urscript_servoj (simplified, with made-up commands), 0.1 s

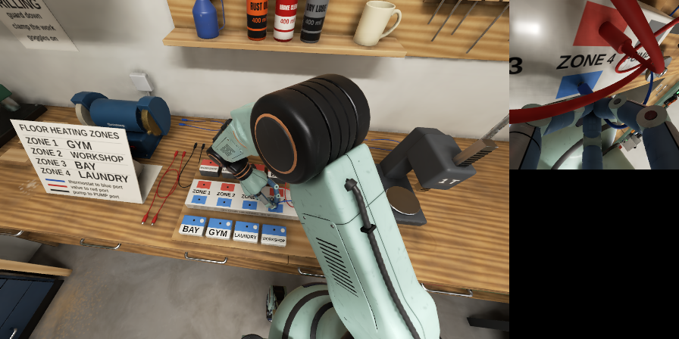R joints -43 39 100 -22 80 159, 313 186 99, -24 -66 -71, -12 -71 70, 1, tips 0 -9 147, 5 5 144, -9 3 145. Torso joints 313. Base. Camera 40 219 675, 57 7 -82, 13 -99 0
servoj([-0.7446, 0.6845, 1.7466, -0.3830, 1.3962, 2.7682])
rq_move(253)
set_thumb([0.000, -0.009, 0.147])
set_index([0.005, 0.005, 0.144])
set_middle([-0.009, 0.003, 0.145])
set_torso([0.313])
set_base([0.000, 0.000, 0.0000])

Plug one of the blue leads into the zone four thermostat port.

servoj([-0.7419, 0.6917, 1.7465, -0.3838, 1.3839, 2.7678])
rq_move(255)
set_thumb([0.000, -0.010, 0.147])
set_index([-0.006, -0.003, 0.137])
set_middle([0.005, -0.002, 0.137])
